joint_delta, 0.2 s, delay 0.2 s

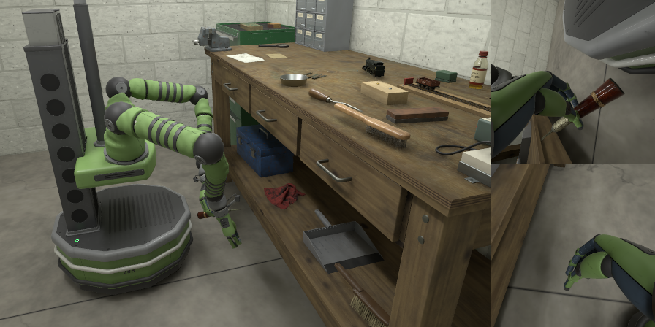R joints 51 75 20 117 34 -57 26, 470 -331 231, 42 35 -84, -17 -88 -45, 10, tips 15 29 146, 23 54 144, 6 54 143. L joints 14 92 20 105 -37 -10 -118, 431 -106 244, 44 -34 -83, 64 77 2, 23, tips 15 -23 147, 23 -61 144, 6 -62 144. Torso joints 165. Camera 90 -1688 1230, 27 87 -41, 95 -30 -1

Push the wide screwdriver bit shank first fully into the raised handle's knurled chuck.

R499494501505503501500499t500499500i500500500m500500500 L499493501508508498495485t502477499i498517493m500509496 T545
